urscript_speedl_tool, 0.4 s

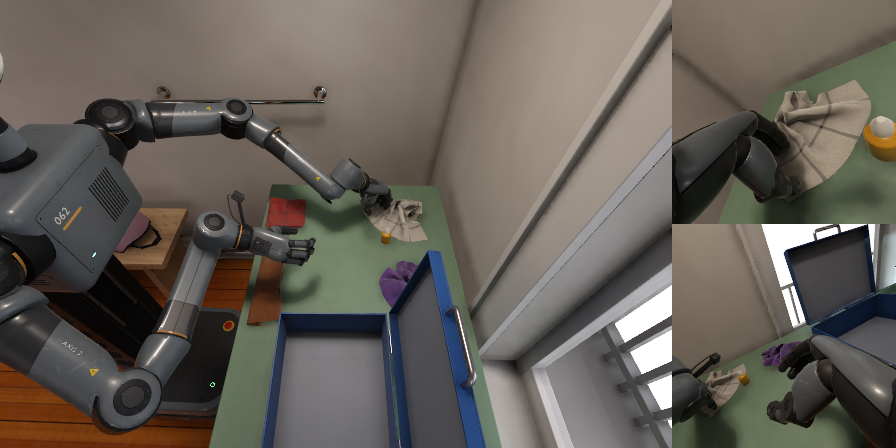R -103 663 526, 54 58 60, 74 0 -67, 45, tips 17 16 123, 26 78 125, 6 78 124, -15 78 121. L 121 800 756, 2 100 1, -86 2 -52, 43, tips 17 -17 123, 26 -76 125, 6 -76 125, -15 -76 121. Base. Camera 825, -2 76 65, 100 2 0

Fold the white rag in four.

speedl(in_tool([0.000, 0.000, 0.000, 0.00, 0.00, 0.00]), a=5) # right
rq_move(135) # right
set_thumb([0.000, 0.000, 0.000]) # right
set_index([0.000, 0.000, 0.000]) # right
set_middle([0.000, 0.000, 0.000]) # right
set_ring([0.000, 0.000, 0.000]) # right
speedl(in_tool([0.000, -0.001, 0.007, 0.00, 0.00, 0.00]), a=5) # left
rq_move(142) # left
set_thumb([0.000, 0.000, 0.000]) # left
set_index([0.000, 0.000, 0.000]) # left
set_middle([0.000, 0.000, 0.000]) # left
set_ring([0.000, 0.000, 0.000]) # left
set_base([0.000, 0.000, 0.000])
